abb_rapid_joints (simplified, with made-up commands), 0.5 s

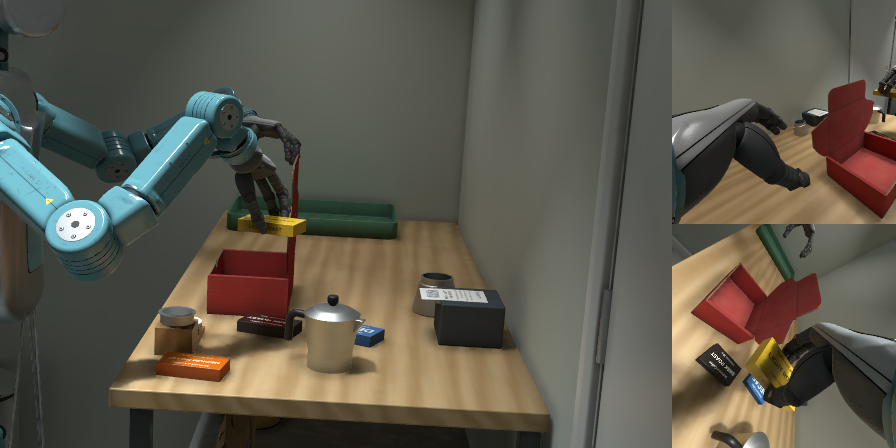R joints 54 46 -17 110 70 -87 -29, 537 -271 205, 32 -11 -94, 51 86 8, 52, tips 14 13 124, 21 79 126, 4 80 125. L joints 59 39 -18 79 94 -72 -6, 602 232 230, -1 -67 -74, -84 40 -35, 77, tips 15 -2 124, 21 -93 126, 4 -94 125. Torso joints 288. Base. Camera 297 -1983 548, 20 96 -19, 98 -19 6
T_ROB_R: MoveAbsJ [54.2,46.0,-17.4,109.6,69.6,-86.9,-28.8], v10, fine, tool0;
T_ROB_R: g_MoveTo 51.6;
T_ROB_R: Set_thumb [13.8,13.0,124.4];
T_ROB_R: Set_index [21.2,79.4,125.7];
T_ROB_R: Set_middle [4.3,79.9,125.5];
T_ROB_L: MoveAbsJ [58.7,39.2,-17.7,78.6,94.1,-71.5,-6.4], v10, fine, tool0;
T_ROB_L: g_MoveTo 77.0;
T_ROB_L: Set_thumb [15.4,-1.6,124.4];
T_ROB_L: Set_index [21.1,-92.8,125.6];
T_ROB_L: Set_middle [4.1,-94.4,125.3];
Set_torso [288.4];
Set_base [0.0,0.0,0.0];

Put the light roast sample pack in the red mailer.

T_ROB_R: MoveAbsJ [52.7,38.0,-26.4,122.0,63.8,-87.0,-20.0], v300, fine, tool0;
T_ROB_R: g_MoveTo 36.8;
T_ROB_R: Set_thumb [14.0,21.8,123.6];
T_ROB_R: Set_index [21.0,75.2,125.0];
T_ROB_R: Set_middle [4.2,77.4,124.4];
T_ROB_L: MoveAbsJ [71.5,27.3,-23.0,55.7,89.5,-70.2,-15.6], v200, fine, tool0;
T_ROB_L: g_MoveTo 70.5;
T_ROB_L: Set_thumb [15.4,-3.9,124.4];
T_ROB_L: Set_index [21.1,-89.0,125.5];
T_ROB_L: Set_middle [4.2,-89.2,125.3];
Set_base [0.2,0.1,0.0];
